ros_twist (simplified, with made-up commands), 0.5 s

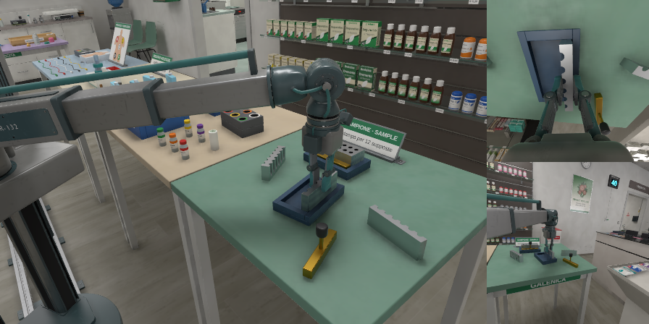R 850 256 927, 0 0 -100, 95 -30 0, 16. Base. Camera 991 -391 1340, -40 78 -48, 91 41 -7

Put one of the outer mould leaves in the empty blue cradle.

twist: {linear: {x: 0.002, y: -0.001, z: -0.012}, angular: {x: 0.00, y: 0.00, z: 0.00}}
gripper: {position: 0.000}
cmd_vel: {linear: {x: 0.000, y: 0.000}, angular: {z: 0.000}}
